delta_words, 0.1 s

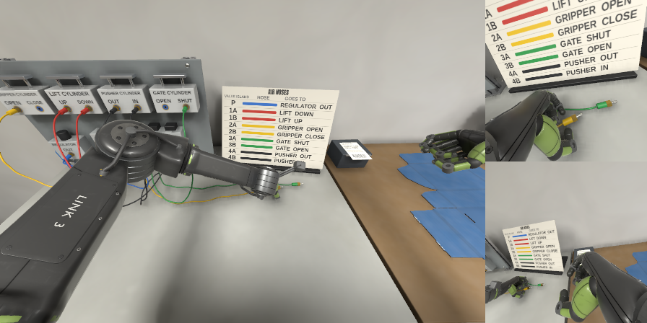R 428 256 313, -77 62 14, 17 -1 99, 15, tips 17 25 106, 17 68 107, 6 43 74, -10 40 66, -21 39 59. L 116 492 418, 37 93 8, 23 -1 -97, 15, tips 17 -26 106, 17 -69 108, 6 -43 74, -10 -41 67, -21 -39 59. Base. Camera 1343, 0 65 76, 100 0 0

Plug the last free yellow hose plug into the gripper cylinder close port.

R right 0 open 1t500501500i500500500m500500500r500500500l500500500 L down 4 away 1 tipaway 0t499501500i500500500m500500500r500500500l500500500 B500500500
